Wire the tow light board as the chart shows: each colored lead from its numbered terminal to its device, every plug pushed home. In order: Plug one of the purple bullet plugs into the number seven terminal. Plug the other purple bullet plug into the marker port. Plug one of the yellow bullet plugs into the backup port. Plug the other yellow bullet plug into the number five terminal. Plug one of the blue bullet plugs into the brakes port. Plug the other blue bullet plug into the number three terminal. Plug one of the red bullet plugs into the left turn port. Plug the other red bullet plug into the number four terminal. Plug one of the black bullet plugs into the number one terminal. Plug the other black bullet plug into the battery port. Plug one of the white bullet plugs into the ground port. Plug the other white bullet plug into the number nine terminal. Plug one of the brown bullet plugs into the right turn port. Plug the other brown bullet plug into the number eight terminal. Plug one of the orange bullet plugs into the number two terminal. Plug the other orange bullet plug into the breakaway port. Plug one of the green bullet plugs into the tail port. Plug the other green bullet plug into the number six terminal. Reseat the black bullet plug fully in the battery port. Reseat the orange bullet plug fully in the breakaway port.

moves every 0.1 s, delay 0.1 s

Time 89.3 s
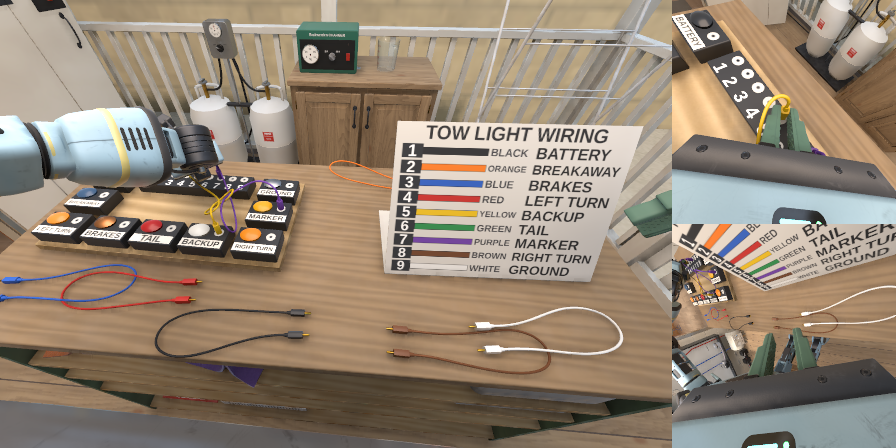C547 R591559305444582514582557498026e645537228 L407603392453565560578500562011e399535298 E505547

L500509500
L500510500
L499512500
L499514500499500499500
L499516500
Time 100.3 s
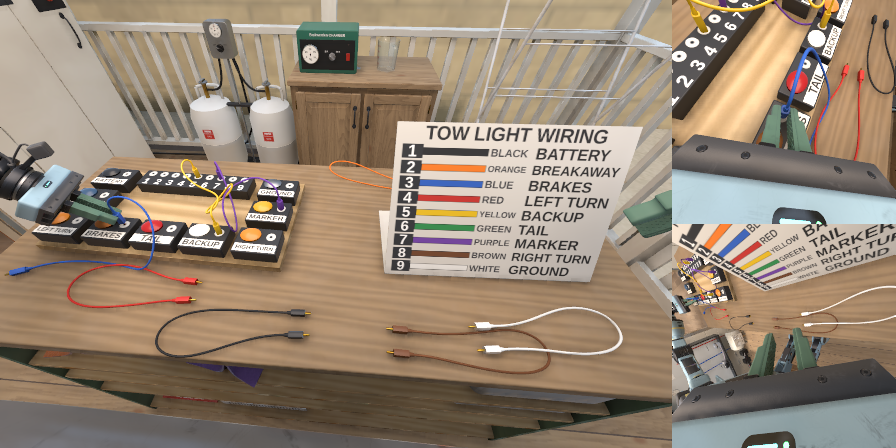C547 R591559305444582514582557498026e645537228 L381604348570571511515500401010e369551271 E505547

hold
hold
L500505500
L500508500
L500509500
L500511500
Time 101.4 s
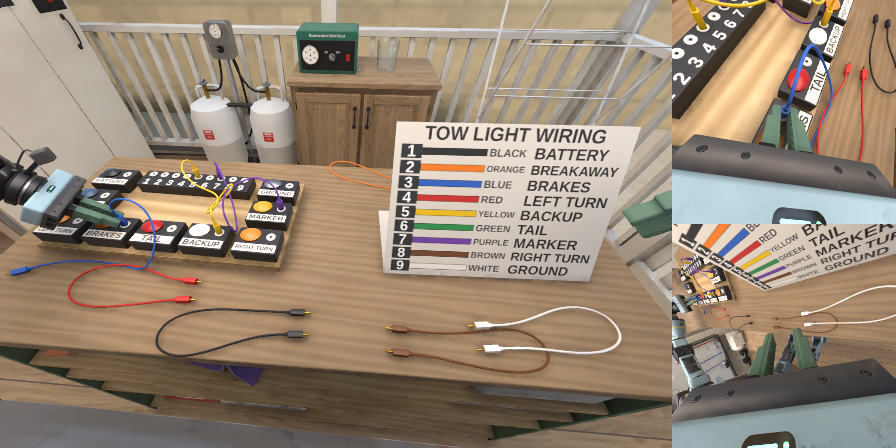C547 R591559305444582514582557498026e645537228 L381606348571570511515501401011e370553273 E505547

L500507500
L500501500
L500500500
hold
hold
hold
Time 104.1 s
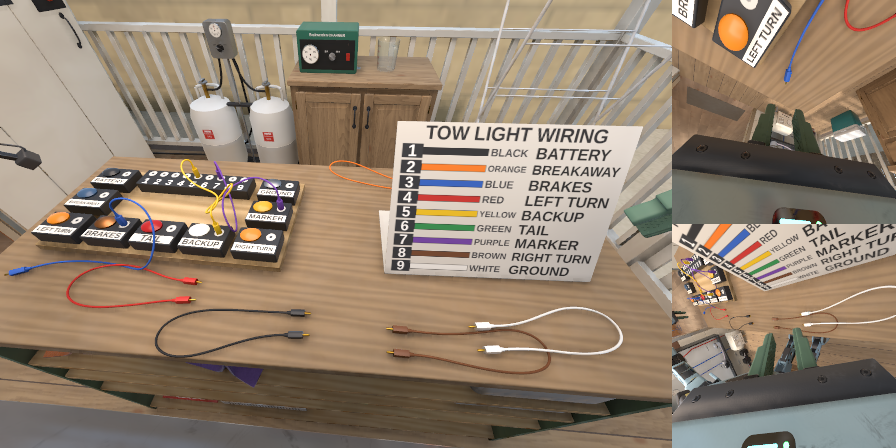C547 R591559305444582514582557498026e645537228 L336592328458588480537497407026e363537262 E505547

L494546497499500506500
L498534499500500502500
L500520500
hold
hold
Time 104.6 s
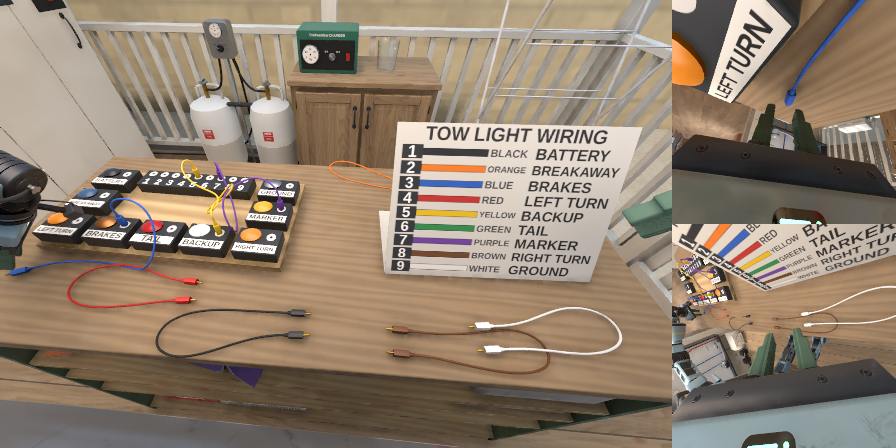C547 R592559305444582514582556498026e645537228 L332614326447582478538499408026e365543265 E505547

L500499500
hold
hold
L501503496500499500500
L501507494
L500513495500499500500
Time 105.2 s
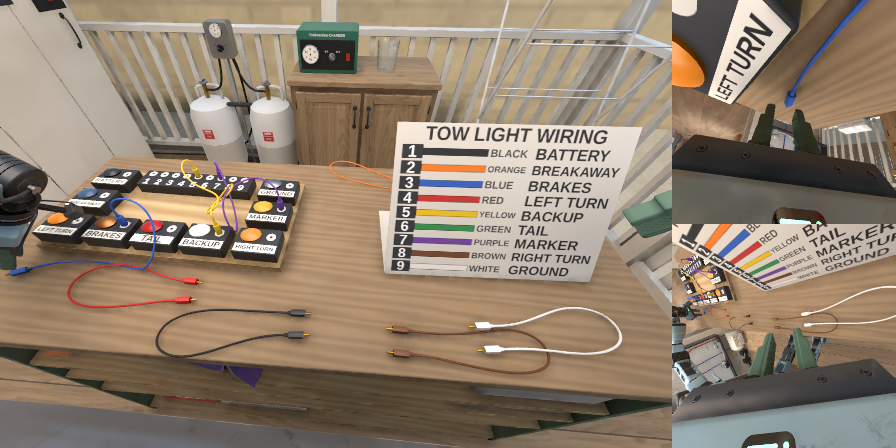C547 R592559305444582514582557498026e645537228 L332614325447582478538500408026e365543265 E505547

L500516498
L500514500
L500509501
hold
L501501500
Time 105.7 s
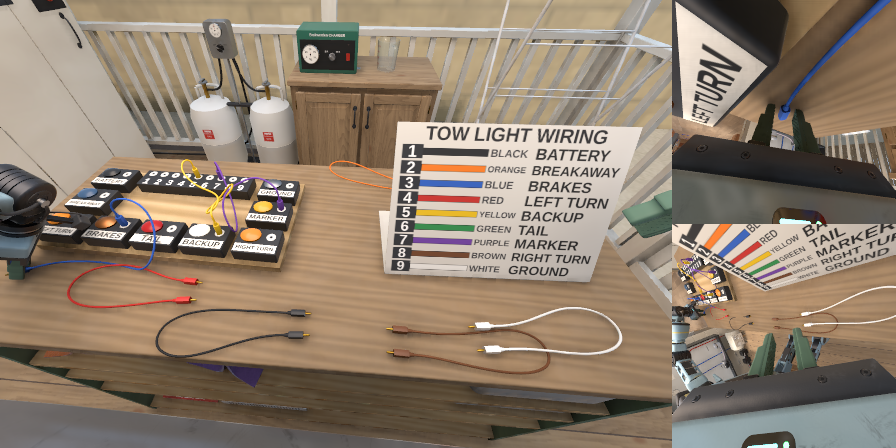C547 R592559305444582514582557498026e645537228 L332620324447582477539500408026e365546266 E505547

L501501500501500500474
hold
L500501500500500500500
hold
hold
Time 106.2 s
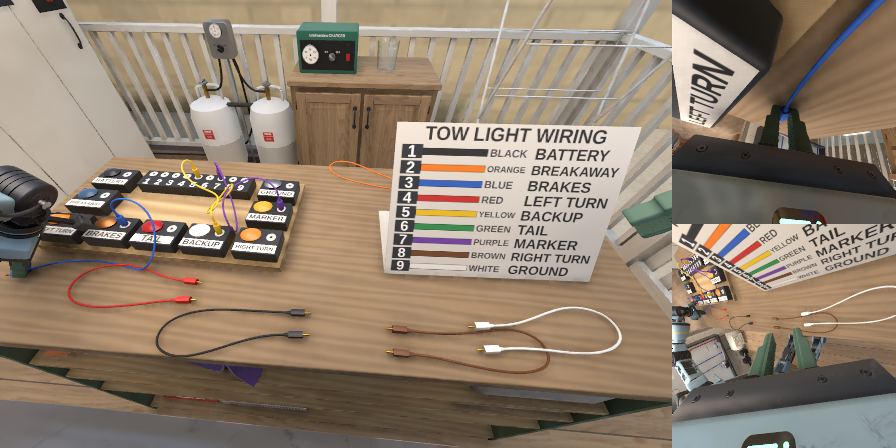C547 R591559305444582514582557498026e645537228 L332620324447582477539500408012e365546266 E505547

hold
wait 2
L500498500
L500493500
L500484500
L500476500
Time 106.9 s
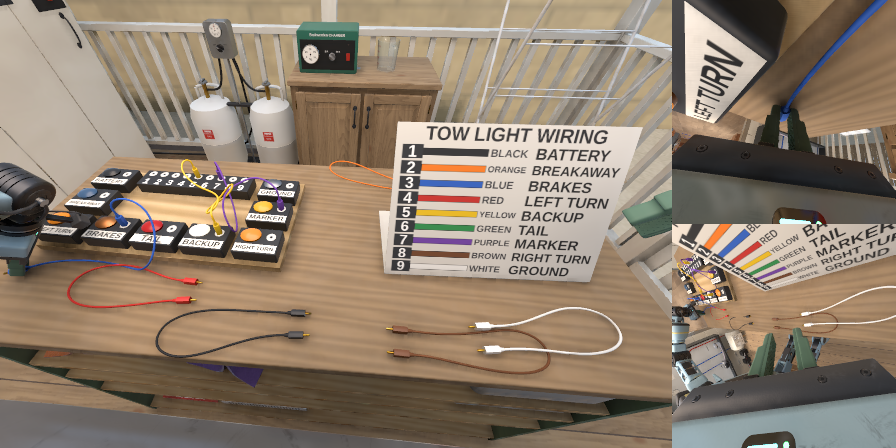C547 R592559305444582514582556498026e645537228 L333618324447582478539500408012e365545265 E505547

L501465501501500499500
L503456504502499498500
L509450511506498496500
L517448519511498493500e498483496
L526453529516497488500e502483502
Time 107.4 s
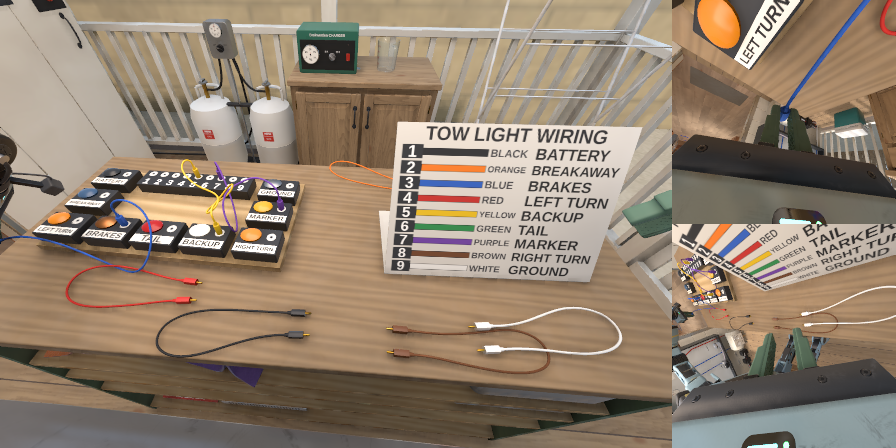C547 R592559305444582514582557498026e645537228 L335597328451586483541505409012e363540261 E505547

L533460538520495483500
L540470547524494479500
L543482551525493477500
L546489554525493474500
L547494555524493472500
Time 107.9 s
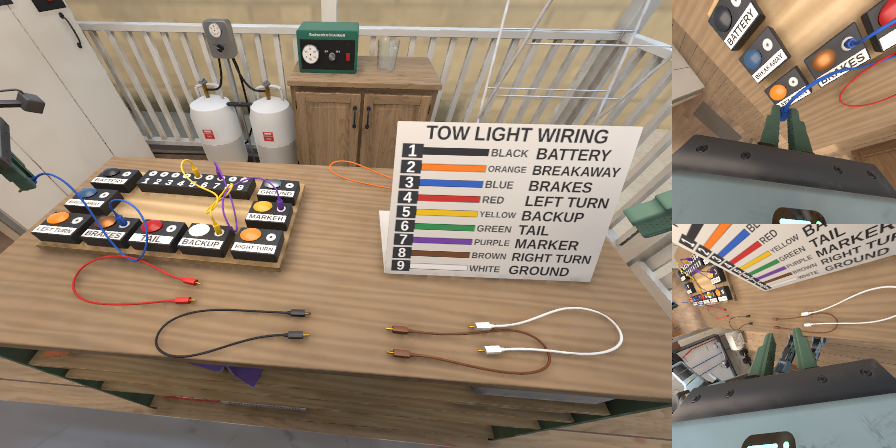C547 R591559305444582514582556498026e645537228 L355580351484597517555523420012e365534264 E505547

L547498554523493471500
L547501554522493469500e508510515
L546507553520494468500
L544513551518495469500
L539525545515496472500
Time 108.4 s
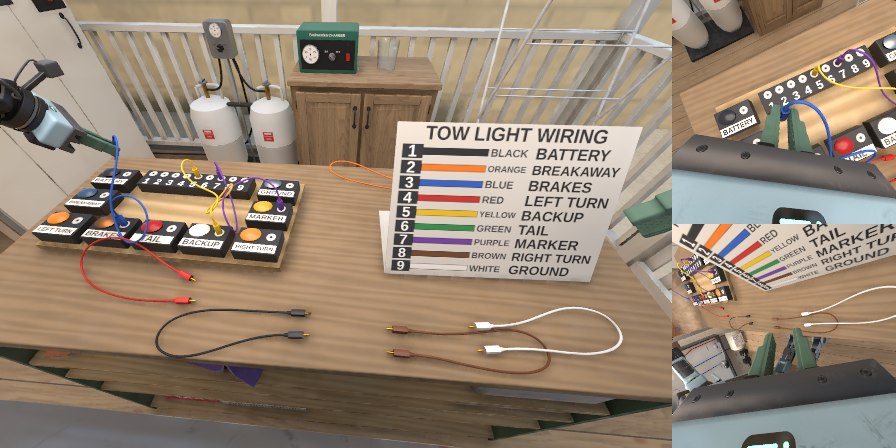C547 R591559305444582514582556498026e645537228 L379581380529579554576515437012e370539272 E505547

L533534539512498475500
L520537524508499484500
L509533511504499493500
L502519503501499498500
hold
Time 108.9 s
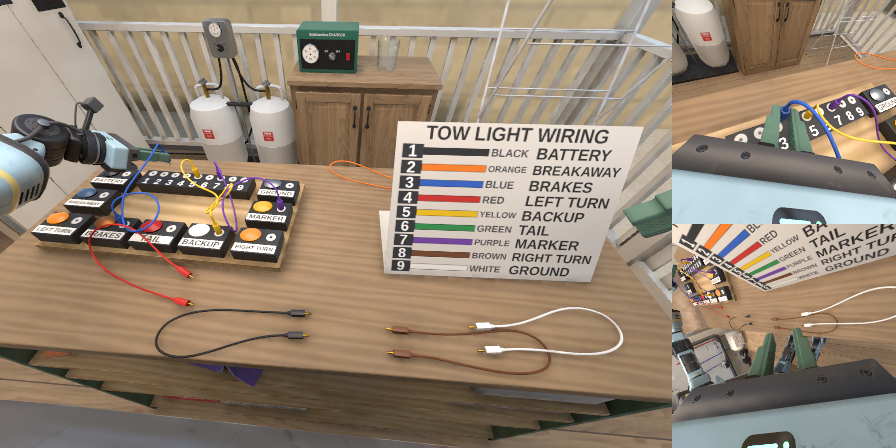C547 R592559305444582514583556498026e645537228 L391596393548558566580500441012e379554282 E505547

hold
hold
L499504500
L498508500
L499512501
L499512501
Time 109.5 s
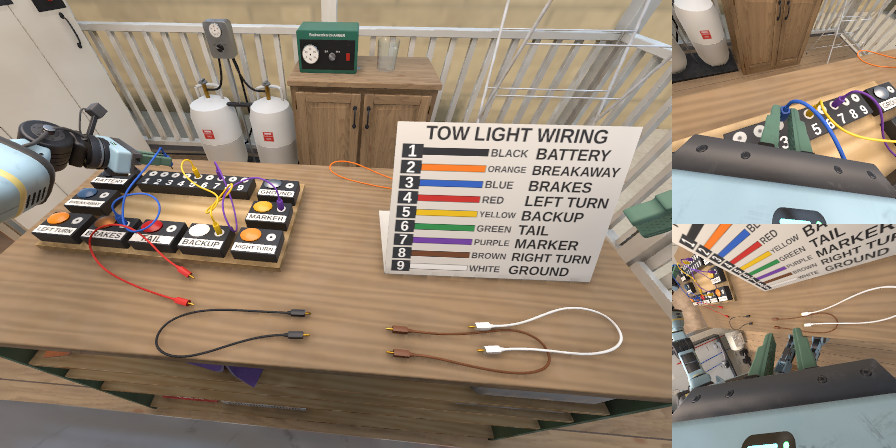C547 R591559305444582514582557498026e645537228 L391599394548558566581500441012e380556283 E505547

L500510500
L500507500
L500505500
L500505500
L500504500
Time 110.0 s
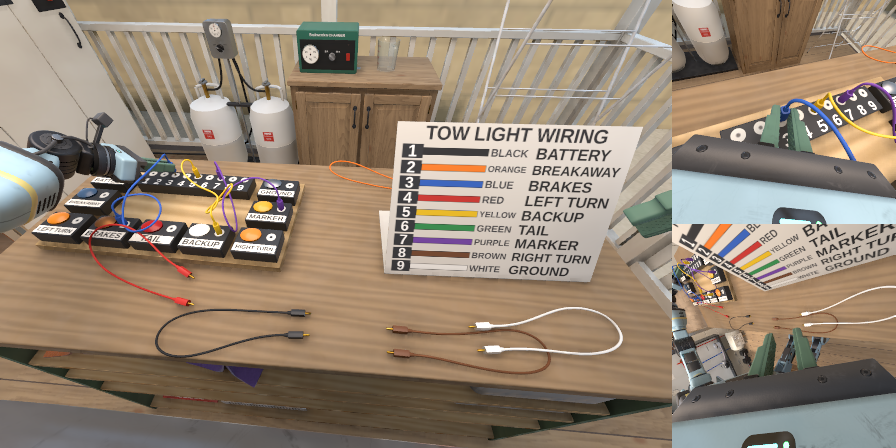C547 R591559305444582514582557498026e645537228 L391603394548558566581500441012e382558284 E505547

L500504500
L500504500
hold
hold
L500506500
L500509500
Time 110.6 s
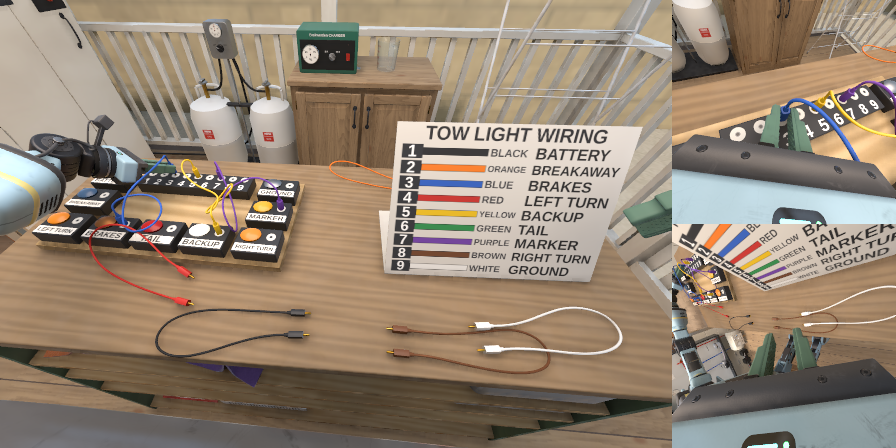C547 R591559305444582514582557498026e645537228 L391604394548557566581500441012e382559284 E505547

L500512500
L500513500
L500515501
L500517501
hold
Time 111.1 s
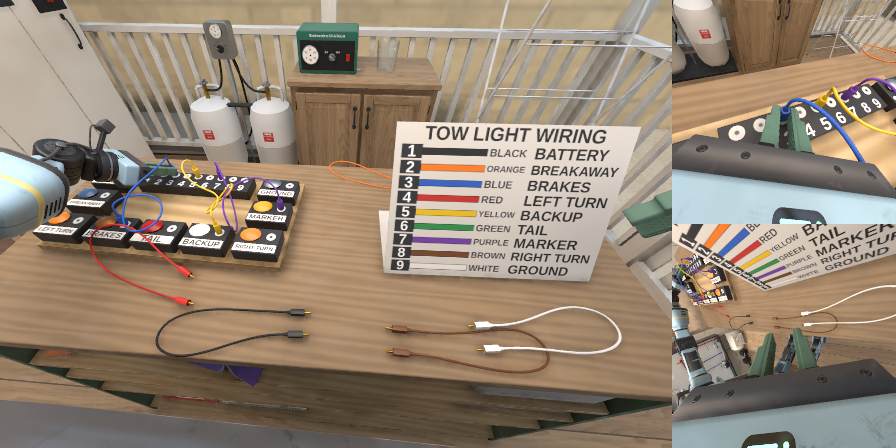C547 R591559305444582514582557498026e645537228 L390606394549556567581500441012e383560285 E505547

hold
hold
L500507500
L500502500
L500500500
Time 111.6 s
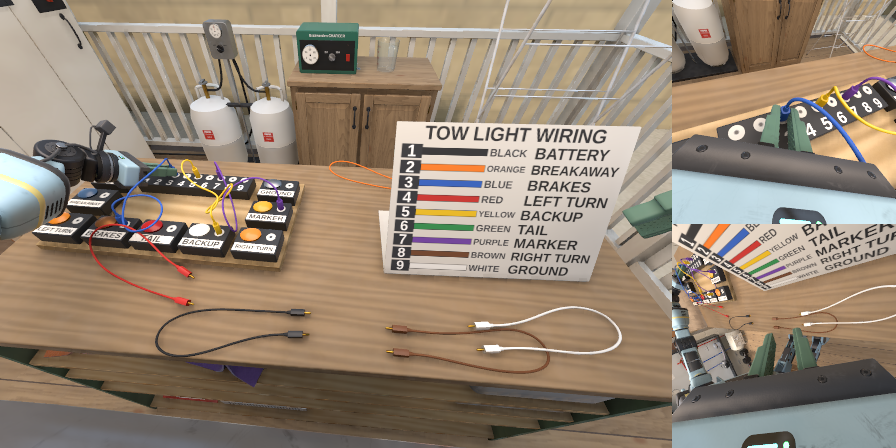C547 R591559305444582514582557498026e645537228 L390606394549557566581500441012e383560285 E505547

hold
hold
hold
L500500500500500500510
L500500500500500500509
hold
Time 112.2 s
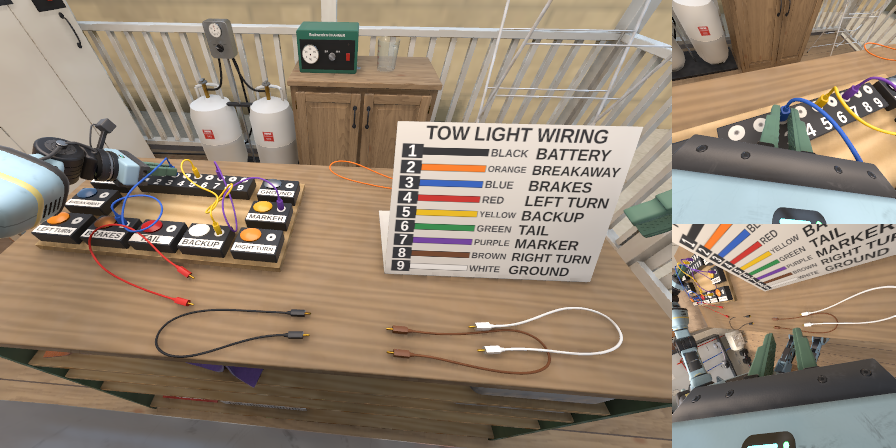C547 R591559305444582514582557498026e645537228 L391606394549557566581500441019e383560284 E505547

hold
L499499499
L494488492
L489474485
L489457484500501501500
L494448487501504504500
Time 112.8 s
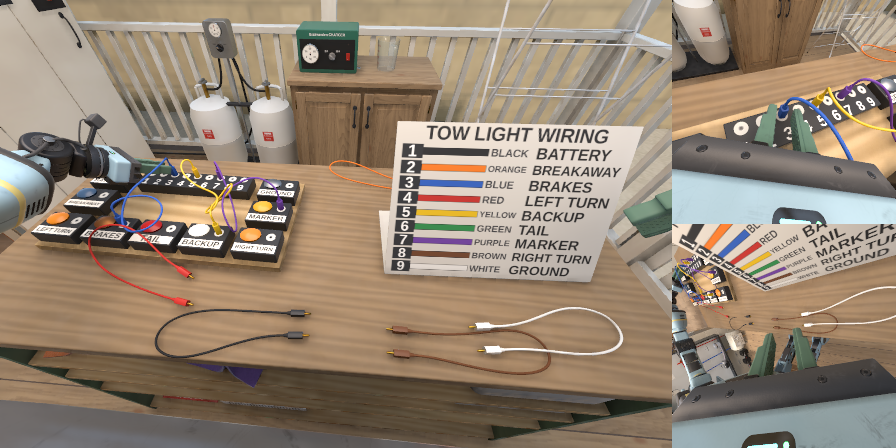C547 R591559305444582514582557498026e645537228 L388601390548558566581500441021e377557280 E505547

L502454486506512512500
L508470482510521521505
L511484480511527525500
L511490480512528525500
L511494480512529524500
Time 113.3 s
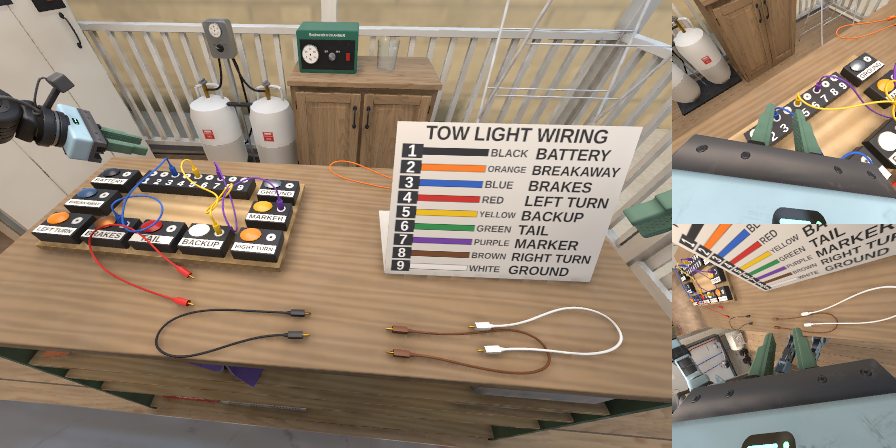C547 R591559305444582514582557498026e645537228 L390581382549563559558527423026e370547273 E505547

L511495480512530523500
L510497481512530522500
L510498481513531522500
L511499480513532520500e496494495
L510499480512532519500
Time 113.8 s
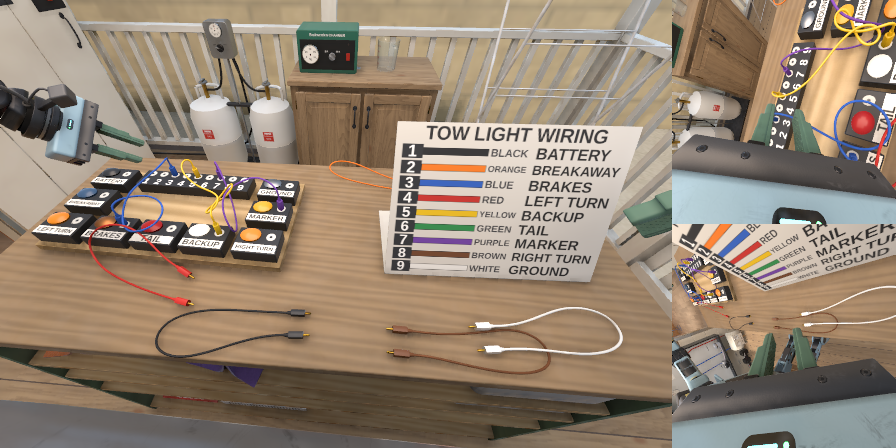C547 R591559305444582514582557498026e645537228 L395578372550573547492557419026e368545269 E505547

L510500480512533518500
L511500480512534517500
L511501480512535516500
L510501480512534515500
L509502480512535514500
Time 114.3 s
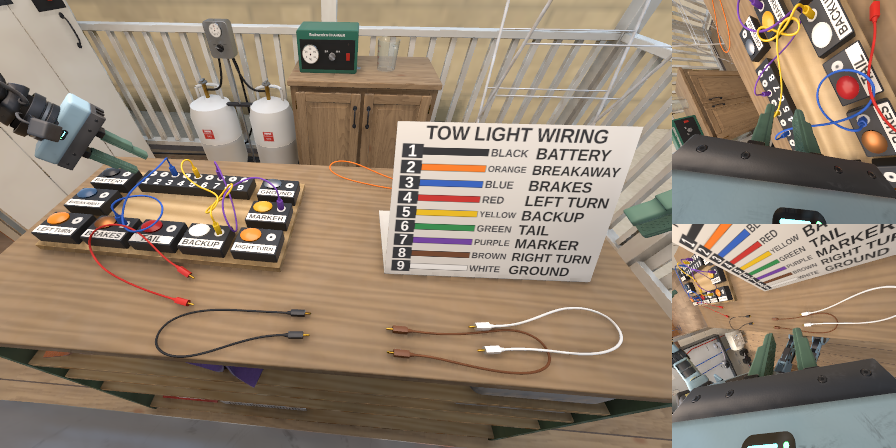C547 R591559305444582514582557498026e645537228 L401578361549581533432559458026e366543267 E505547

L510501480511536513500
L510502480511536511500
L510503480511536510500
L510504480511537509500
L510504480511538508500e500498501
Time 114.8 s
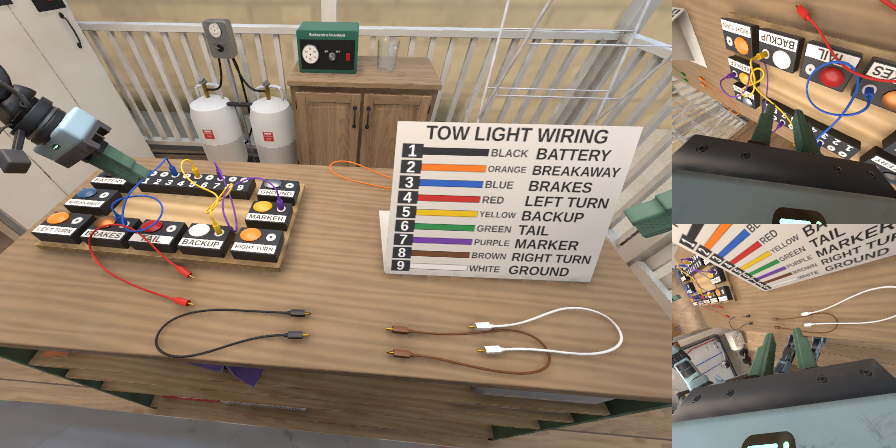C547 R591559305444582514582557498026e645537228 L406579350547586518413543523026e365544266 E505547

L510505480510538507500e499497498
L510506480510538506500
L510508480510538504500
L510510480510538503500
L509513480509538502500
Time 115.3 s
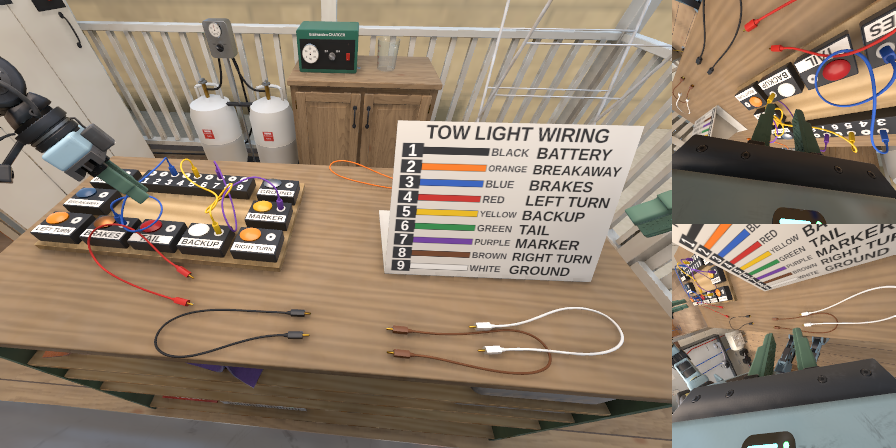C547 R591558305444582514582557498026e645537228 L412581339544590503447523582026e365543265 E505547

L510516481509539501500
L510521481509539500500
L510527481508538499500
L508539482507535498500
L508549484506532497500e501511500
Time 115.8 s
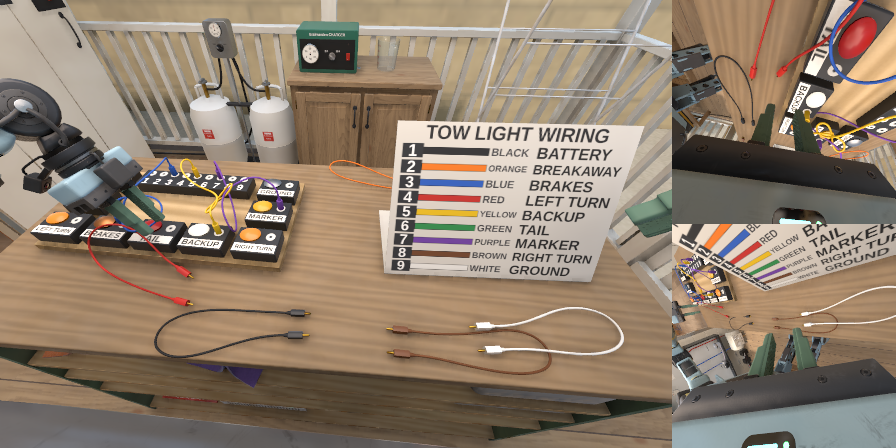C547 R591558305444582514582557498026e645537228 L417591329539591488514507599026e365547265 E505547

L505546490504521497500
L502535496502510499500
L500520499
hold
hold
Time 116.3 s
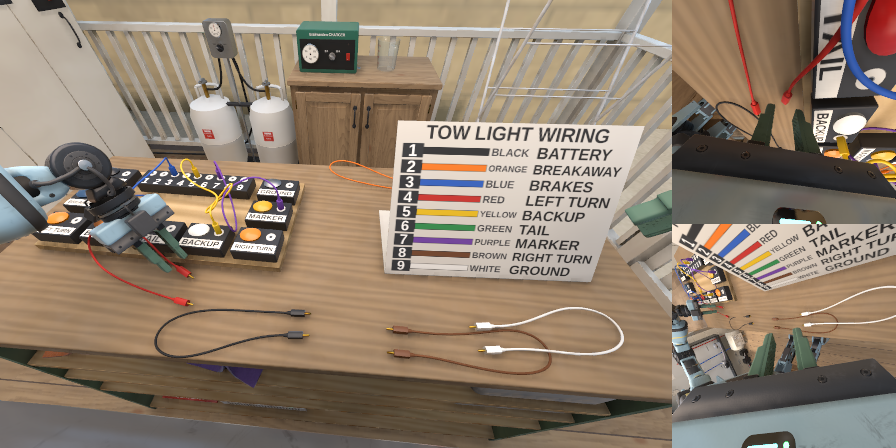C547 R591559305444582514582556498026e645537228 L420611324537591480546500589026e366552266 E505547

L500499500
hold
hold
L500506499501499501500
L499512497502498502500
L499514497
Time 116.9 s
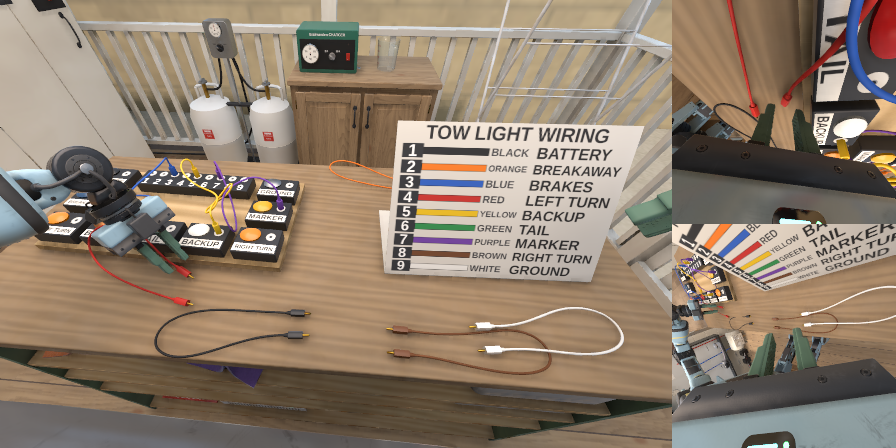C547 R591559305444582514582557498026e645537228 L420613323536591482545500589026e366552265 E505547

L500512499
L500509500500500501500
L500506500
hold
hold
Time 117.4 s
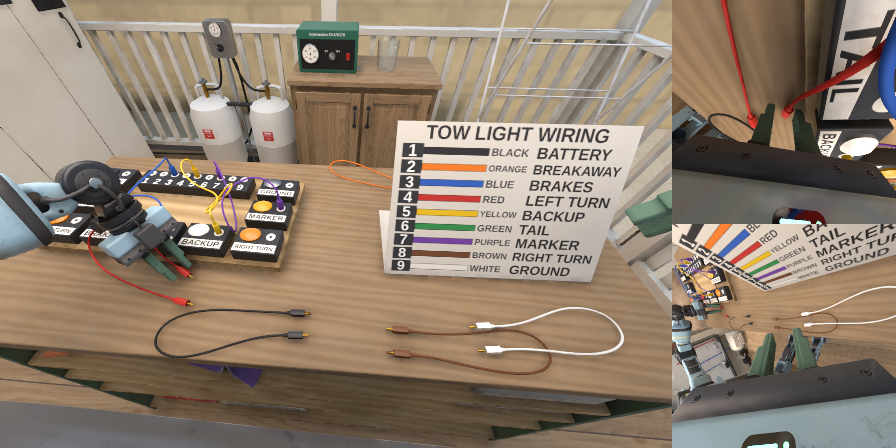C547 R591559305444582514582557498026e645537228 L420618323535592483544500590026e366554265 E505547

L500500500500500500474
hold
hold
hold
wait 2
L500496500
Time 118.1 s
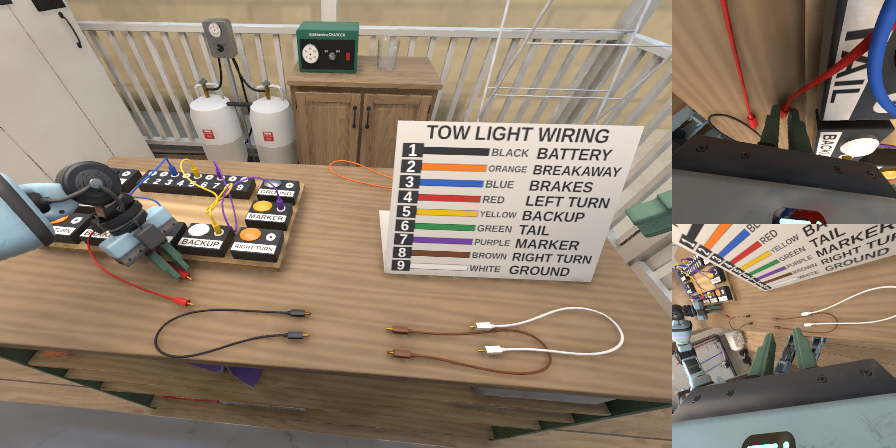C547 R591559305444582514582557498026e645537228 L420618323535592483544500590012e366554265 E505547

L500491500
L500484500
L500476500
L498465501501500501500
L495457502502500502500
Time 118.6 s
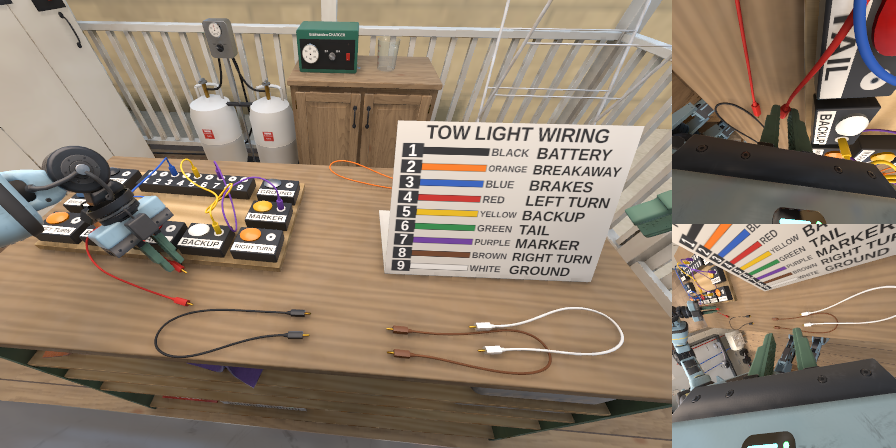C547 R591559305444582514582557498026e645537228 L420609323535592483544500590012e365552264 E505547

L487451505504501505500
L477449509507502510500
L464454515511502516500
L453464520514502521500e498483497
L443475524517503525500
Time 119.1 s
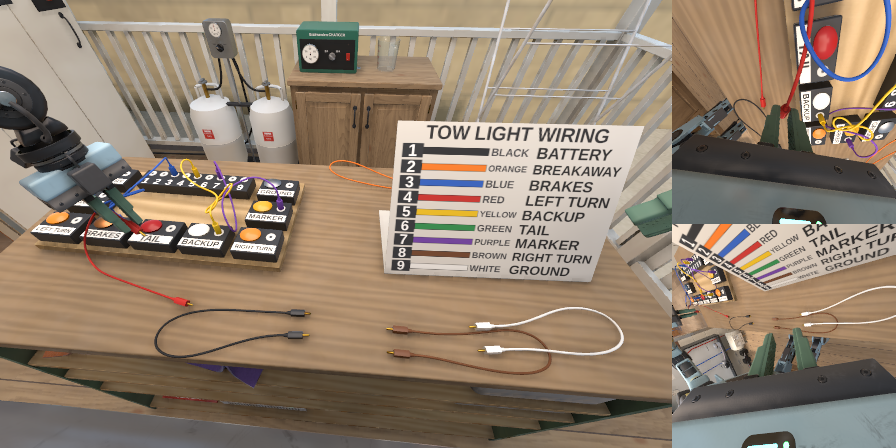C547 R591559305444582514582557498026e645537228 L407585328517599496546496588012e364545263 E505547

L438485527519504527500
L435495528519504529500
L435501529518503530500
L437509528517503530500
L440516527517503529500
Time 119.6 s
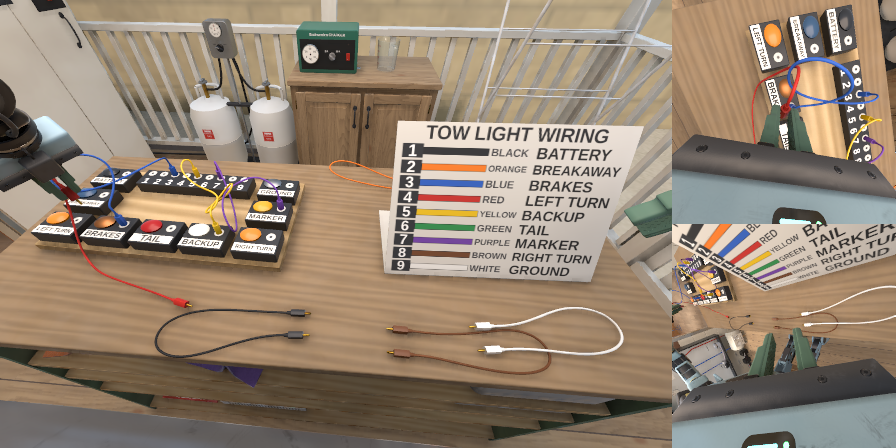C547 R591559305444582514582557498026e645537228 L374580342468591527555494583012e361542258 E505547

L450529522514503525500
L461540517511502520500
L477541511506501513500
L490534505503501506500
L498520501
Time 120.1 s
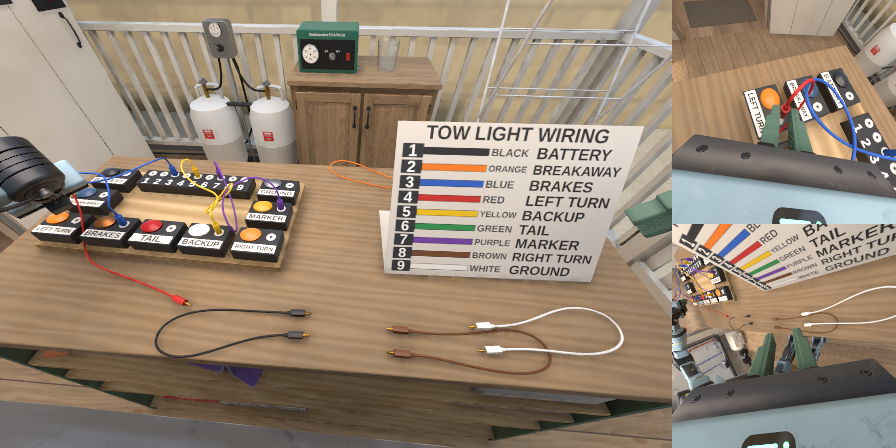C547 R592559305444582514582556498026e645537228 L353596351440567544559500581012e360547255 E505547

hold
hold
L500501500
L500502500
L500504500e500497501
